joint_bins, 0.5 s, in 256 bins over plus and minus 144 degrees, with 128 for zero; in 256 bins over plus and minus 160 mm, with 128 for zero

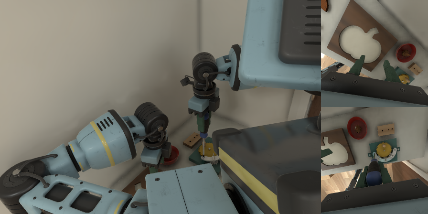R joints 123 -4 -88 73 -85 94 35, 487 94 190, 1 -1 -100, 68 -73 1, 29. L joints 105 64 -79 131 -99 91 -49, 403 268 117, 9 0 -100, 90 -42 9, 54. Torso joints 406. Base. Camera -118 282 695, 83 -7 -56, -15 -98 -9

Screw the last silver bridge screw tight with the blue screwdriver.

129 127 127 127 129 127 179 1 128 128 128 128 128 128 128 126 128 128 128 128
